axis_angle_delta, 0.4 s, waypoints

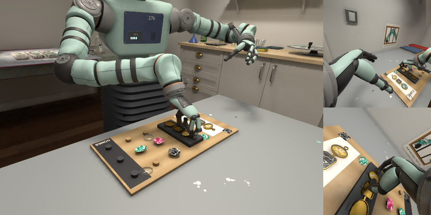R 577 -84 25, 0 0 -100, 99 12 0, 11, tips 16 22 91, 16 54 92, 5 37 53. L 480 199 205, 3 -80 -60, -99 5 -13, 81, tips 13 10 103, 18 -89 104, 3 -89 105. Camera 945 -399 316, -78 48 -40, 51 86 4

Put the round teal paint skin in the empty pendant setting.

right position: 0.1 0.0 0.0; gripper: 1.6; thumb: 0.0 -0.3 0.0; index: -0.1 0.6 0.0; middle: 0.0 0.0 0.6
left position: -0.1 -0.1 0.1; rotation: 0.02 -0.95 -0.31 0.3
